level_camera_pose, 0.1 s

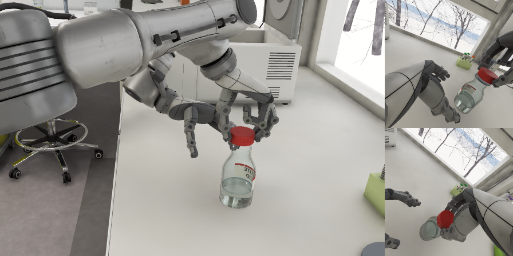R 115 319 644, 0 100 0, 98 0 18, 44, tips 13 20 134, 26 80 135, 7 79 135, -11 44 66. L 73 395 727, 38 56 -73, -89 0 -46, 95, tips 10 5 134, 25 -107 136, 6 -107 135, -11 -108 131. Camera 487, 2 44 90, 100 -5 0
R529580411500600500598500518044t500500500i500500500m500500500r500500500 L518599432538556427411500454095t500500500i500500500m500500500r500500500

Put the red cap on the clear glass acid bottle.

R529580411500600500598500518028t501511498i499495499m500496499r500500499 L518599432539556427411500454096r500499500
